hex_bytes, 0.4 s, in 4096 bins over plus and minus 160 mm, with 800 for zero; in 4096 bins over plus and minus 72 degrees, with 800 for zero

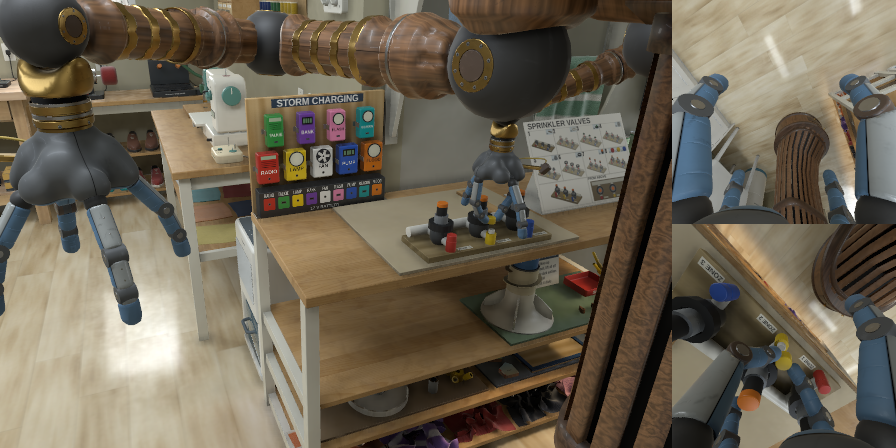R 412 531 1240, 0 100 0, -92 0 -39, 20, tips 0 -19 179, 116 0 177, 0 20 178, -116 0 177. L -292 312 551, 0 100 0, -65 1 76, 195, tips 0 110 179, 110 0 179, 0 -110 179, -110 0 179. Camera 639, 0 41 91, 100 0 0

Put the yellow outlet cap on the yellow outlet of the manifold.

80B7C78627FA802847F94800800800800800800800800800800800800800802800800800800000800800800800800800800800800800800800
